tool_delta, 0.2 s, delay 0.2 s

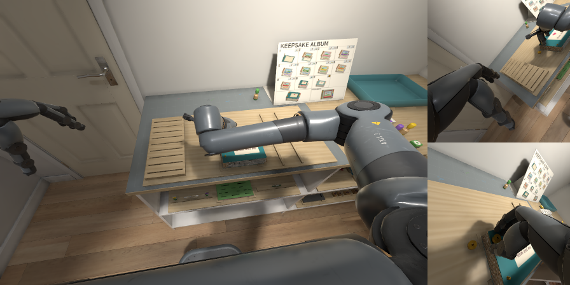R 34 500 416, 1 100 1, 60 -2 80, 31, tips 17 21 123, 25 68 124, 6 69 124, -13 40 63. L -336 266 203, -1 100 0, -21 0 -98, 96, tips 17 13 122, 29 -106 123, 6 -107 125, -18 -107 121. Base. Head -8 52. Camera 573, 0 79 62, 100 0 0

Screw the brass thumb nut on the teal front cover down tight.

R501500501500500447498t500503500i500500500m500500500r500500503 L500500500t500500500i500500500m500500500r500500500
